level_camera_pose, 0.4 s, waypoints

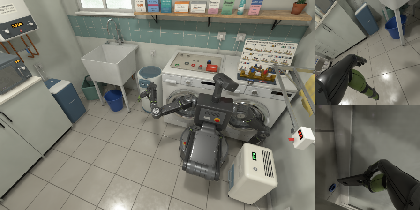R 984 1529 692, -7 47 -88, 99 -3 -10, 2, tips 16 38 124, 25 54 125, 8 55 125, -10 43 56, -22 42 50. L -197 1082 1238, 1 100 0, 99 -1 -11, 96, tips 15 12 123, 21 -106 124, 4 -106 125, -13 -107 122, -28 -104 102. Base. Camera 1700, -4 68 73, 100 5 0
R746882423493547412599497490002t500500500i500500500m500500500r500500500l500500500 L451770560501600500599499489096t500500500i500500500m500500500r500500500l500500500 B500500500

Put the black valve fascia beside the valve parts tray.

R744886412484542411598497481000t503524490i496489495m498489494l501500501 L451771560
